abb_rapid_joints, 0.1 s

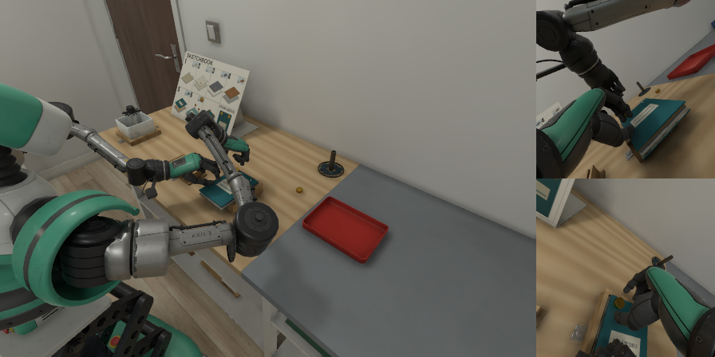R joints 82 47 -59 112 44 -102 74, 565 -191 76, 0 0 -100, 91 -41 0, 24, tips 15 20 125, 15 74 125, 6 44 74, -10 40 66, -21 39 59. L joints 103 23 -105 120 -2 -54 98, 479 -161 69, 49 -45 -75, -56 51 -66, 12, tips 15 -34 123, 24 -61 125, 6 -60 125, -10 -40 66, -22 -39 60. Torso joints 170. Base. Camera -67 -630 638, 69 35 -63, 44 -90 -1
T_ROB_R: MoveAbsJ [81.5,46.7,-58.8,111.9,44.0,-101.8,73.6], vmax, fine, tool0;
T_ROB_R: g_MoveTo 23.7;
T_ROB_R: Set_thumb [14.8,20.2,124.5];
T_ROB_R: Set_index [15.2,73.9,125.4];
T_ROB_R: Set_middle [6.4,43.8,74.2];
T_ROB_R: Set_ring [-9.6,40.3,66.0];
T_ROB_R: Set_little [-21.2,38.9,59.4];
T_ROB_L: MoveAbsJ [103.4,22.9,-105.4,120.3,-2.2,-54.2,98.2], vmax, fine, tool0;
T_ROB_L: g_MoveTo 11.6;
T_ROB_L: Set_thumb [15.2,-34.2,123.4];
T_ROB_L: Set_index [24.2,-61.2,124.8];
T_ROB_L: Set_middle [5.8,-60.5,125.1];
T_ROB_L: Set_ring [-10.2,-40.2,65.8];
T_ROB_L: Set_little [-21.5,-38.8,59.6];
Set_torso [169.7];
Set_base [0.0,0.0,0.0];

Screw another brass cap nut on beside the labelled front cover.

T_ROB_R: MoveAbsJ [85.0,48.2,-58.2,111.6,46.5,-102.2,71.4], vmax, fine, tool0;
T_ROB_R: g_MoveTo 24.5;
T_ROB_R: Set_thumb [14.9,19.2,124.6];
T_ROB_R: Set_index [15.1,74.5,125.3];
T_ROB_R: Set_middle [6.4,43.9,74.2];
T_ROB_R: Set_little [-21.3,39.2,59.0];
T_ROB_L: MoveAbsJ [103.0,22.6,-105.9,119.5,-2.4,-54.0,98.2], vmax, fine, tool0;
T_ROB_L: g_MoveTo 35.7;
T_ROB_L: Set_thumb [12.1,-10.2,126.4];
T_ROB_L: Set_middle [5.7,-60.4,125.0];
T_ROB_L: Set_little [-21.3,-38.7,59.7];
Set_torso [167.8];
Set_base [-0.1,-0.2,0.0];
